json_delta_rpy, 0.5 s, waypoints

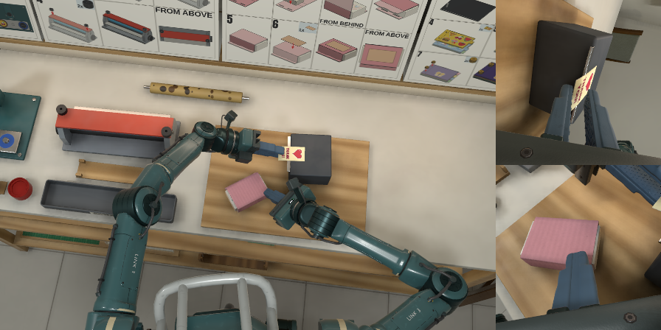R 474 -82 76, 49 59 -64, 77 -64 0, 0. L 587 -100 92, -2 -93 -37, 0 -37 93, 15. Base. Camera 46 -39 1496, 34 1 -94, 4 -100 0

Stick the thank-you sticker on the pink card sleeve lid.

{"left": {"position": {"x": 0.0, "y": -0.4, "z": 0.0}, "grip": 0.00}}
